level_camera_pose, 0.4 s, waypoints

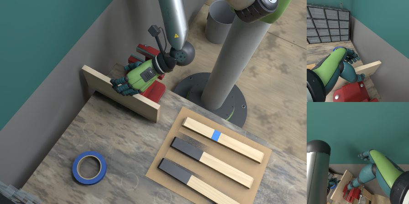R 120 577 831, -44 39 -81, -89 -4 46, 96, tips 15 -12 123, 21 106 124, 4 106 125, -13 107 122, -28 104 102. L -76 819 472, -60 70 38, 57 4 82, 52, tips 15 -13 124, 21 -80 126, 4 -80 125, -13 -81 122, -28 -83 109. Camera 1012, 3 91 42, 100 -4 0
R530644458456539419411496546096t500500500i500500500m500500500r500500500l500500500 L481705368440570538557504582052t500500500i500500500m500500500r500500500l500500500

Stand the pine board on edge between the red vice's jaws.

L481705366439571535577542548052m500501500
